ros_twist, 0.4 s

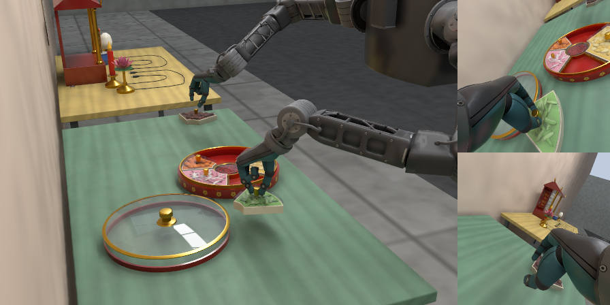R 482 -546 126, 29 -18 -94, 30 -91 27, 20, tips 15 23 124, 16 71 125, 6 43 74, -10 40 66. L 517 141 100, 1 1 -100, -73 69 0, 4, tips 15 -33 124, 16 -59 125, 7 -45 63, -10 -43 55. Base. Camera 903 1156 648, -28 -88 -38, -95 31 -3

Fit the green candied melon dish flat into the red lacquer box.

right_twist: {linear: {x: -0.049, y: -0.244, z: -0.045}, angular: {x: 0.21, y: -0.03, z: -0.26}}
right_gripper: {position: 0.020}
right_thumb: {thumb_x: 0.000, thumb_y: 0.000, thumb_z: 0.000}
right_index: {index_x: 0.000, index_y: 0.000, index_z: 0.000}
right_middle: {middle_x: 0.000, middle_y: 0.000, middle_z: 0.000}
right_ring: {ring_x: 0.000, ring_y: 0.000, ring_z: 0.000}
left_twist: {linear: {x: -0.030, y: -0.127, z: -0.002}, angular: {x: 0.00, y: 0.01, z: -1.03}}
left_gripper: {position: 0.000}
left_thumb: {thumb_x: 0.000, thumb_y: 0.000, thumb_z: 0.000}
left_index: {index_x: 0.000, index_y: 0.000, index_z: 0.000}
left_middle: {middle_x: 0.000, middle_y: 0.000, middle_z: 0.000}
left_ring: {ring_x: 0.000, ring_y: 0.000, ring_z: 0.000}
cmd_vel: {linear: {x: 0.000, y: 0.000}, angular: {z: 0.000}}
